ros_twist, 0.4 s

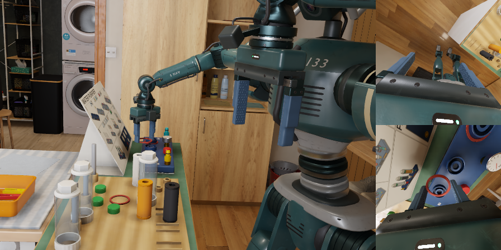R 253 -624 98, 0 1 -100, -95 -32 0, 58. L 362 207 374, 0 0 -100, 0 -100 0, 110. Base. Camera 713 658 515, -43 -87 -25, -90 43 7

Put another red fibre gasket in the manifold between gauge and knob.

right_twist: {linear: {x: -0.090, y: -0.088, z: -0.053}, angular: {x: 0.00, y: 0.00, z: 0.00}}
right_gripper: {position: 0.048}
left_twist: {linear: {x: 0.000, y: 0.000, z: 0.000}, angular: {x: 0.00, y: 0.00, z: 0.00}}
left_gripper: {position: 0.110}
cmd_vel: {linear: {x: 0.000, y: 0.000}, angular: {z: 0.000}}
